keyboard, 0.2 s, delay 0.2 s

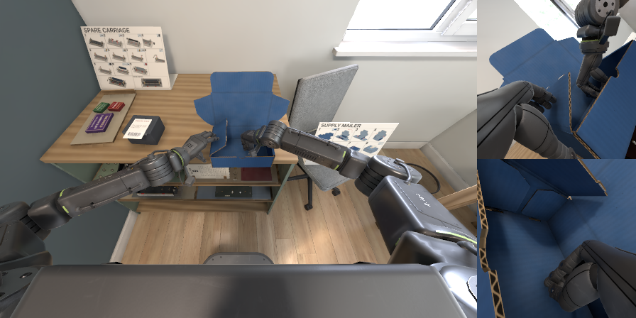R 33 526 432, -5 100 8, -62 -10 78, 0, tips 10 35 100, 19 39 104, 2 39 104, -11 42 102, -23 44 92. L -103 452 364, 31 82 48, -48 57 -67, 81, tips 12 7 104, 17 -88 104, 4 -86 105, -11 -86 102, -24 -84 88. Base. Head 0 54. Camera 1340, 0 81 58, 100 0 0

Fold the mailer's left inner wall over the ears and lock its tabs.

R> thumb 0 0 1 L> w1 e1 x1 index 0 1 0
